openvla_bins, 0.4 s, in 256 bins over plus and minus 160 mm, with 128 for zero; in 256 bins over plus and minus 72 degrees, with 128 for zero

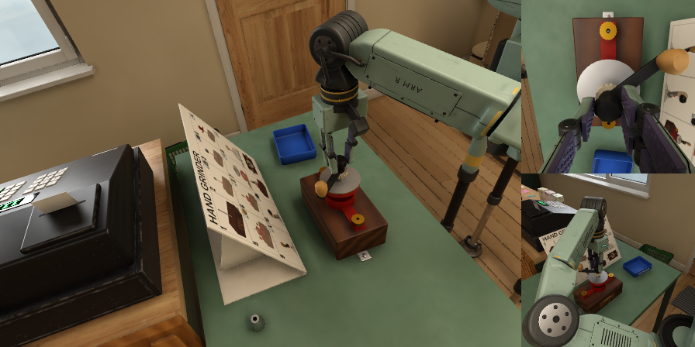R 163 -33 669, 18 70 69, -95 32 -8, 28. Base. Camera 672, -17 -70 -69

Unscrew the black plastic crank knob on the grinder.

128 128 128 128 128 128 85 128 128 128
